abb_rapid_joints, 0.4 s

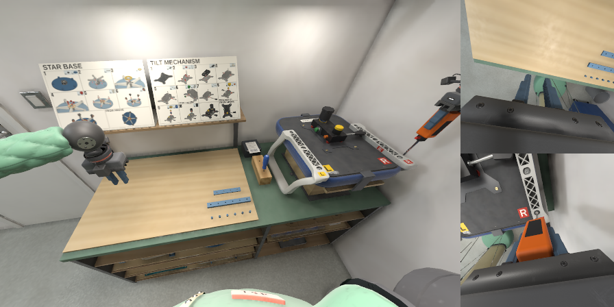R joints 118 95 -104 94 88 -104 -4, 556 -830 1213, 0 0 -100, 6 -100 0, 42. L joints 85 78 -91 134 85 -87 60, 535 369 1060, 0 0 -100, 6 -100 0, 26. Torso joints 769. Base. Head -6 43. Camera 141 -11 1533, 72 -7 -69, -10 -100 0
T_ROB_R: MoveAbsJ [117.7,95.0,-103.6,94.3,88.5,-103.8,-4.1], vmax, fine, tool0;
T_ROB_R: g_MoveTo 41.9;
T_ROB_L: MoveAbsJ [84.5,77.8,-90.5,133.7,84.9,-86.5,59.7], vmax, fine, tool0;
T_ROB_L: g_MoveTo 25.9;
Set_torso [769.0];
Set_base [0.0,0.0,0.0];
Set_head [-5.7,42.9];

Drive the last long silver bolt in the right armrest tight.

T_ROB_R: MoveAbsJ [117.6,94.8,-103.6,94.1,88.5,-103.8,-4.0], vmax, fine, tool0;
T_ROB_R: g_MoveTo 31.8;
Set_base [0.1,0.0,0.0];
